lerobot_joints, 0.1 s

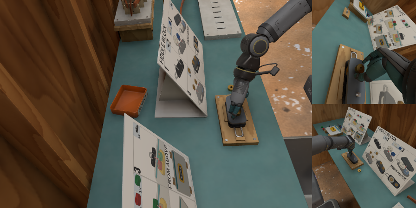R joints 51 34 65 106 -4 34 -51, 495 108 66, -1 -1 -100, 54 84 -1, 24, tips 13 14 104, 13 65 105, 5 37 62. Torso joints 462. Base. Camera 675 615 724, 10 -65 -76, -99 -1 -12
{"j1.pos": 50.8, "j2.pos": 34.4, "j3.pos": 65.2, "j4.pos": 105.9, "j5.pos": -3.8, "j6.pos": 34.5, "j7.pos": -51.3, "grip.pos": 30, "thumb_x.pos": 13.3, "thumb_y.pos": 14.0, "thumb_z.pos": 104.2, "index_x.pos": 12.5, "index_y.pos": 64.7, "index_z.pos": 105.1, "middle_x.pos": 5.4, "middle_y.pos": 36.8, "middle_z.pos": 62.1, "t1.pos": 462.5, "forward.pos": 0.0, "left.pos": 0.0, "turn_left.pos": 0.0}

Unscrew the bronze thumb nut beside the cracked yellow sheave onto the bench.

{"j1.pos": 37.8, "j2.pos": 15.8, "j3.pos": 49.6, "j4.pos": 116.7, "j5.pos": -1.0, "j6.pos": 17.6, "j7.pos": -18.5, "grip.pos": 30, "thumb_x.pos": 13.1, "thumb_y.pos": 13.9, "thumb_z.pos": 104.1, "index_x.pos": 12.6, "index_y.pos": 64.4, "index_z.pos": 105.3, "middle_x.pos": 5.4, "middle_y.pos": 36.8, "middle_z.pos": 62.2, "t1.pos": 462.4, "forward.pos": 0.0, "left.pos": 0.0, "turn_left.pos": 0.0}
